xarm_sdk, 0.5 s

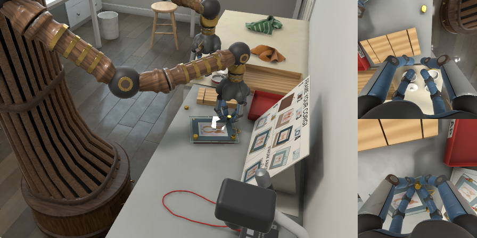R 798 -17 42, 0 0 -100, 59 -81 0, 26, tips 0 -23 179, 23 0 179, 0 23 179, -22 0 179. L 661 190 122, -1 0 -100, -84 -55 1, 30, tips 0 25 179, 25 0 179, 0 -25 178, -25 0 179. Base. Camera 772 -1023 822, -14 76 -63, 98 20 2
right.set_servo_cartesian([797.7, -16.6, 42.1, 179.8, 0.0, 36.3])
right.set_gripper_position(114)
right.move_thumb(0.0, -22.9, 179.1)
right.move_index(22.5, -0.4, 178.8)
right.move_middle(-0.2, 23.0, 179.1)
right.move_ring(-22.5, -0.4, 179.2)
left.set_servo_cartesian([660.9, 190.1, 122.5, 179.6, 0.4, -56.7])
left.set_gripper_position(131)
left.move_thumb(0.0, 25.2, 179.2)
left.move_index(24.6, 0.0, 179.0)
left.move_middle(-0.1, -24.6, 178.4)
left.move_ring(-25.5, 0.4, 179.2)
base.move(0.0, 0.0, 0.0)

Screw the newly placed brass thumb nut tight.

right.set_servo_cartesian([797.7, -17.5, 42.2, 180.0, 0.2, 95.8])
right.set_gripper_position(115)
right.move_index(22.8, -0.4, 178.9)
right.move_middle(-0.2, 23.0, 179.3)
right.move_ring(-22.6, -0.4, 179.2)
left.set_servo_cartesian([660.8, 189.7, 122.8, 179.7, 0.5, -56.7])
left.move_thumb(0.0, 25.5, 179.2)
left.move_index(23.9, 0.0, 179.2)
left.move_middle(-0.1, -24.0, 178.6)
left.move_ring(-25.3, 0.3, 179.4)
